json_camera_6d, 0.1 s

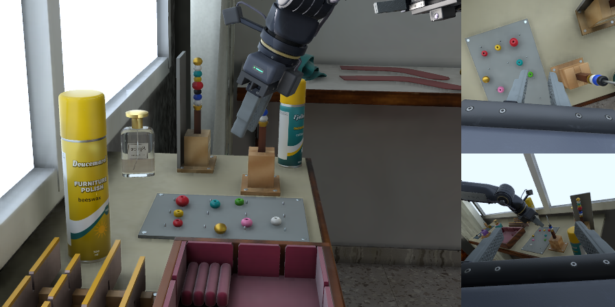R 314 -279 1149, -85 21 -48, -49 2 87, 110. L 23 -44 974, -37 82 43, 43 -26 87, 31. Camera 374, 2 -96 -29
{"right": {"position": [0.314, -0.279, 1.149], "rotation": [-0.187, -0.979, -0.086, -0.487, 0.017, 0.873], "gripper": 0.110}, "left": {"position": [0.023, -0.044, 0.974], "rotation": [-0.821, -0.509, 0.259, 0.431, -0.255, 0.866], "gripper": 0.031}}

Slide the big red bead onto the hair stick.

{"right": {"position": [0.314, -0.279, 1.149], "rotation": [-0.186, -0.979, -0.087, -0.487, 0.015, 0.873], "gripper": 0.110}, "left": {"position": [-0.019, -0.012, 0.970], "rotation": [-0.827, -0.508, 0.239, 0.410, -0.257, 0.875], "gripper": 0.031}}
